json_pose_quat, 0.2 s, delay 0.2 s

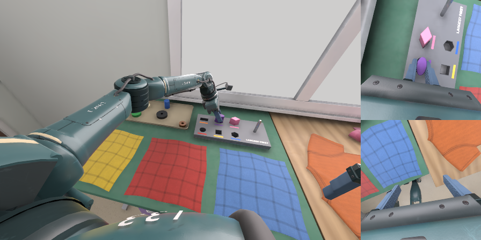R 328 -257 965, 0 0 -100, 0 -100 0, 110. L 640 64 830, 9 -48 -87, -98 -18 0, 21. Base. Head 24 41. Camera 106 34 1253, 69 31 -66, 41 -91 0
{"right": {"position": [0.328, -0.257, 0.965], "rotation": [0.000, 1.000, 0.000, 0.000], "gripper": 0.110}, "left": {"position": [0.640, 0.064, 0.830], "rotation": [0.160, 0.744, -0.619, 0.193], "gripper": 0.021}, "base": [0.000, 0.000, 0.000], "head": [0.421, 0.720]}

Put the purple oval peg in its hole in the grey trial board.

{"left": {"position": [0.640, 0.065, 0.821], "gripper": 0.000}}
